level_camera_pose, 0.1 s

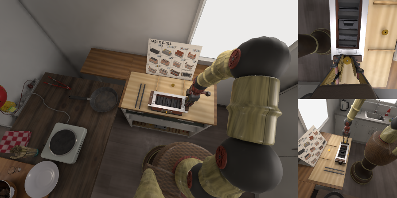R 283 906 378, 0 100 0, 12 0 99, 25. Base. Camera 1045, 0 91 41, 100 0 0
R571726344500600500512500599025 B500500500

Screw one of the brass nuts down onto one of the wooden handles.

R571726344500600500561500579000
